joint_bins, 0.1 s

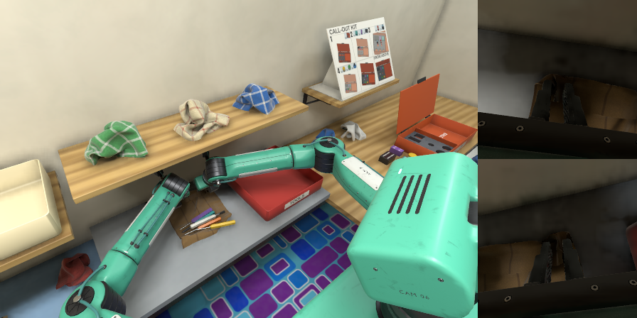R joints 87 19 -95 80 -125 70 -108, 776 -55 870, 58 -3 -82, -5 -100 0, 16. L joints 76 23 -78 80 49 -73 56, 783 90 862, 56 -3 -83, -4 -100 1, 16. Torso joints 544. Base. Camera 65 281 1605, 64 -46 -61, -59 -81 -1

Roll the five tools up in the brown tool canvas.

130 129 128 132 126 131 131 55 128 129 128 129 127 128 129 37 128 128 128 128
